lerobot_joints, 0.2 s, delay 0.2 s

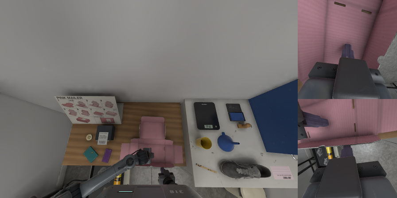R joints -46 27 -55 107 39 -30 23, 25 -94 852, 34 16 -93, 1 -99 -16, 0. L joints -13 21 -59 96 -13 -58 -17, 120 -13 818, -1 -26 -96, -100 1 1, 0. Torso joints 640. Base. Head 0 69. Camera 216 0 1747, 36 0 -93, 0 -100 0
{"right_j1.pos": -45.8, "right_j2.pos": 27.1, "right_j3.pos": -54.7, "right_j4.pos": 106.5, "right_j5.pos": 39.4, "right_j6.pos": -29.8, "right_j7.pos": 23.5, "right_grip.pos": 0, "left_j1.pos": -13.0, "left_j2.pos": 21.0, "left_j3.pos": -59.5, "left_j4.pos": 96.2, "left_j5.pos": -12.8, "left_j6.pos": -57.7, "left_j7.pos": -17.5, "left_grip.pos": 0, "t1.pos": 640.0, "forward.pos": 0.0, "left.pos": 0.0, "turn_left.pos": 0.0, "pan.pos": -0.1, "tilt.pos": 68.8}

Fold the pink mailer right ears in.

{"right_j1.pos": -46.8, "right_j2.pos": 30.6, "right_j3.pos": -51.0, "right_j4.pos": 105.8, "right_j5.pos": 34.9, "right_j6.pos": -34.6, "right_j7.pos": 28.6, "right_grip.pos": 0, "left_j1.pos": -12.3, "left_j2.pos": 20.6, "left_j3.pos": -59.8, "left_j4.pos": 93.9, "left_j5.pos": -12.1, "left_j6.pos": -56.0, "left_j7.pos": -17.9, "left_grip.pos": 0, "t1.pos": 638.9, "forward.pos": 0.1, "left.pos": 0.0, "turn_left.pos": 0.0, "pan.pos": 0.0, "tilt.pos": 68.8}
